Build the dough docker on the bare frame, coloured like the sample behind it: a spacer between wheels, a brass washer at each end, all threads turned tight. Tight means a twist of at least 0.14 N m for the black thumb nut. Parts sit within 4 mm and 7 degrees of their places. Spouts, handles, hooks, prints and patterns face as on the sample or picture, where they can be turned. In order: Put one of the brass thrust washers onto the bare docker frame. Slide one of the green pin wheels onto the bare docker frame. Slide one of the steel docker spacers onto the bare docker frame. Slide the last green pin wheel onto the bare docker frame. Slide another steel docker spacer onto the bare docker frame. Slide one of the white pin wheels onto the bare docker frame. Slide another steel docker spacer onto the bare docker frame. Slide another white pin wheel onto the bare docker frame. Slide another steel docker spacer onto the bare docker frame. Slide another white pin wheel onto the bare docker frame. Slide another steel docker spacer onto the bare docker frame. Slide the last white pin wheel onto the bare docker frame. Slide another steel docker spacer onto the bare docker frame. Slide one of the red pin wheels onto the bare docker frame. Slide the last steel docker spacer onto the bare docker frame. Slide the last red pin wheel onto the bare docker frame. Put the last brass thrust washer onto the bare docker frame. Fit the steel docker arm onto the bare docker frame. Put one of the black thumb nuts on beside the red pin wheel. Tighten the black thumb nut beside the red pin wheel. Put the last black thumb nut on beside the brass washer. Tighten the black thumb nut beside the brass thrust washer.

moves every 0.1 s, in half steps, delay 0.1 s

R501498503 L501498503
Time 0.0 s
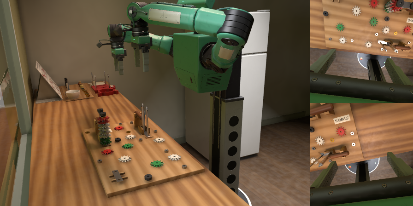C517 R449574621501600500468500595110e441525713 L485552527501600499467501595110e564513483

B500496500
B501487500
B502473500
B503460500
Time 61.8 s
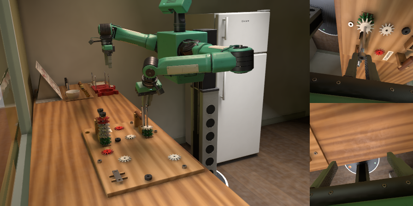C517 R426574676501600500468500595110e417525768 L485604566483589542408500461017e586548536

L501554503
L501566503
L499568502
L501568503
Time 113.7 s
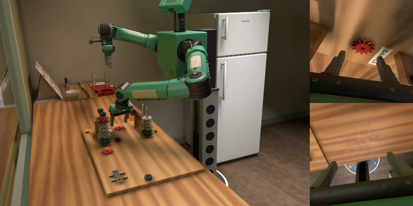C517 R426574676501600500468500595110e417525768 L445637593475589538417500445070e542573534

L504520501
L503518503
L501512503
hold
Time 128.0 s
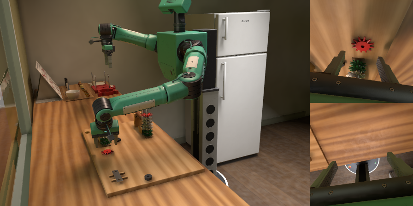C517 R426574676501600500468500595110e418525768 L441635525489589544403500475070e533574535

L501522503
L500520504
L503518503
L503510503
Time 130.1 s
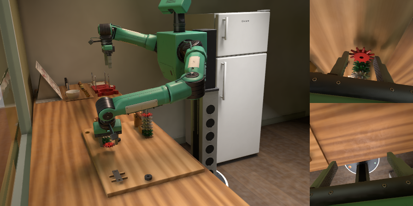C517 R426574676501600500468500595110e418525768 L446630530488589543403500474055e542571533

L558428559500494500500
L558430559502494501500
L558432559503494499500
L559432562501494498500
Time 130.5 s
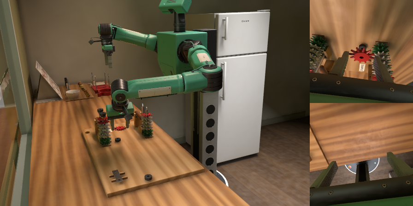C517 R426574676501600500468500595110e418525768 L458616542486589543405500470055e558563531

L559432562500494500500
L563434563502494501500
L564442566502494501500
L567458569501494498500
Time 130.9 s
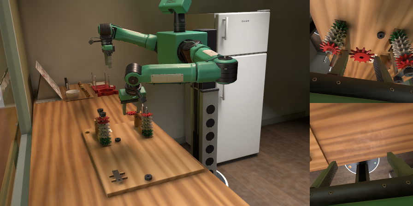C517 R426574676501600500468500595110e417525768 L471603554484589542406499465055e573555533

L567474569501494498500
L558488561502494501500
L543498545502496501500
L523502524
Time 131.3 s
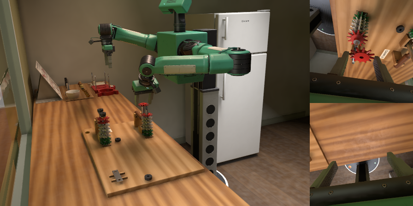C517 R426574676501600500468500595110e417525768 L483601566482589542408499462055e585549536

hold
hold
hold
L504504501
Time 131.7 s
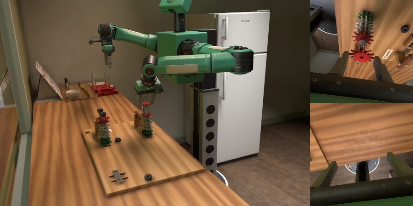C517 R425574676501600500468500595110e417525768 L484601567483589542408500462055e586549536

L506512500
L504522500
L502528501
L501532503
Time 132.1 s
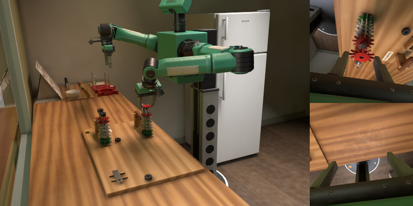C517 R426574676501600500468500595110e417525768 L484605566482589542408500462055e586549536

L501530503500500500515
L501522503
hold
L499500502
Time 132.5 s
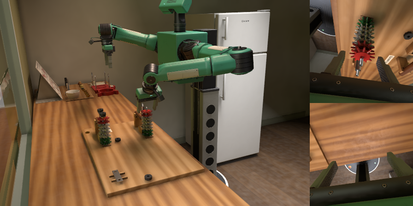C517 R426574676501600500468500595110e417525768 L484610566483589542408500462070e586549536

hold
hold
hold
hold
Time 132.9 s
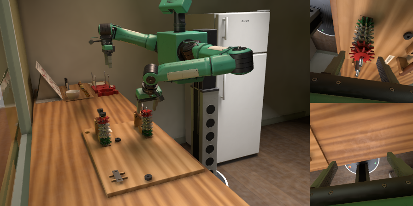C517 R426574676501600500468500595110e417525768 L484610566483589542408500462070e586549536

hold
L509484482
L511466466498500499465
L488440471
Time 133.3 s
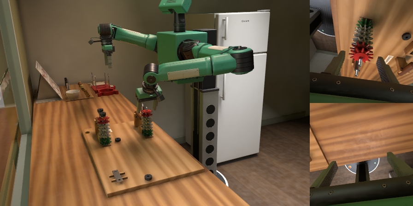C517 R426574676501600500468500595110e417525768 L485607562483589542408500461064e587548537

L454426491500504500500
L421440514500514500500
L401464528500524500500e373546467
L392482535500530500500e355542475
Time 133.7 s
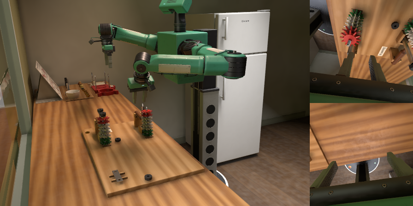C517 R426574676501600500468500595110e417525768 L471596564487589543405500470035e571556532

L392488535500532500500e351536487
L395496538500532500500e350538499
L396496536499534502500
L394498536499534502500
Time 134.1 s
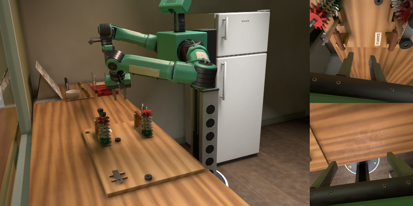C517 R426574676501600500468500595110e417525768 L449594571497589545400500493035e540563532

L394502536499532502500
L394510536500532500500
L399522533500530500500
L407542530500526500500
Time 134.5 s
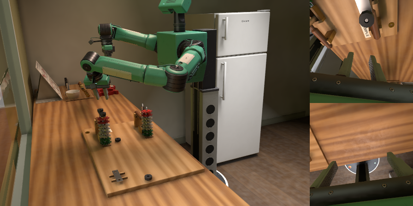C517 R426574676501600500468500595110e417525768 L426596578508589545401501517035e512566540

L417564525499522502500
L434586521499516502500
L450600517499510502500
L465608512
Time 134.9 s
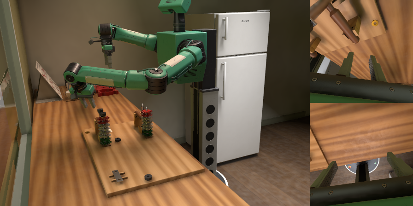C517 R425574677501600500468500595110e418525768 L411613583514589544404501529035e496572551

L476608508
L483590506
L490566505
L494534504
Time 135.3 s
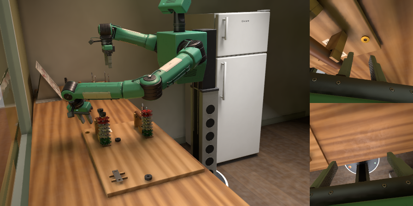C517 R426574676501600500468500595110e418525768 L407632584514589543404500530035e492579556

hold
hold
hold
hold
hold
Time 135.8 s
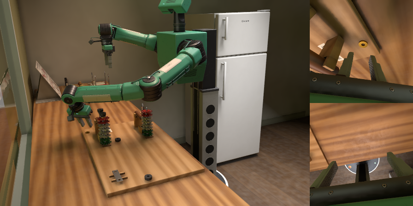C517 R426574677501600500468500595110e418525768 L406633584513589543404500529035e492580556

L502496501
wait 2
L502498501
hold
L502500501
L501516503
L501532503
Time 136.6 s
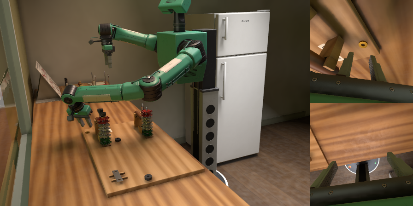C517 R426574677501600500468500595110e417525768 L406634583513589543404500529035e492580557

L501538503
L502530501
L504518501
hold
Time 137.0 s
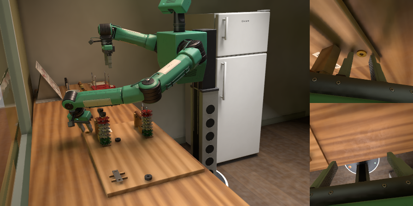C517 R425574676501600500468500595110e418525768 L406641584514589543404500529035e492583558

hold
L501498503500500500465
hold
hold
